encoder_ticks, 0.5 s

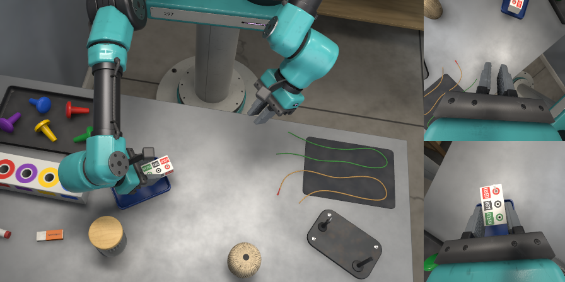R joints -4 69 35 21 97 66, 767 -119 70, -38 61 -70, 85 52 -1, 40. L joints -14 28 103 7 27 -48, 647 124 190, 36 -45 -82, -79 -62 0, 15. Camera 1167 20 1071, -45 0 -90, -10 99 5
2001,2838,2447,2287,3152,2797,40,1893,2371,3215,2130,2351,1504,15

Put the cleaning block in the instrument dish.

2030,2869,2401,2282,3161,2789,26,1892,2372,3214,2129,2352,1505,15
